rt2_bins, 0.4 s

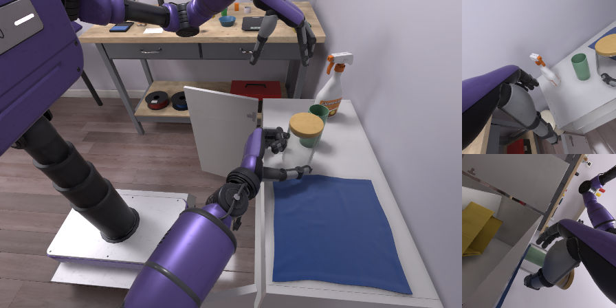R 839 59 850, 89 40 -22, -41 91 0, 119, tips 26 8 218, 42 154 220, 11 154 219, -17 70 116, -37 69 104. L 795 404 1010, 0 0 -100, -100 0 0, 168, tips 26 19 216, 37 -182 218, 7 -183 219, -22 -184 213, -49 -181 180. Camera 693 -455 1427, -8 65 -75, 100 8 -4

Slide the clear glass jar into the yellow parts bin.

0 135 130 128 128 128 128 84 128 133 128 127 125 128 128 125 128 128 128 127 128 128 127 128 128 128 128 128 128 0 128 128 128 128 128 128 128 128 128 128 128 128 128 128 128
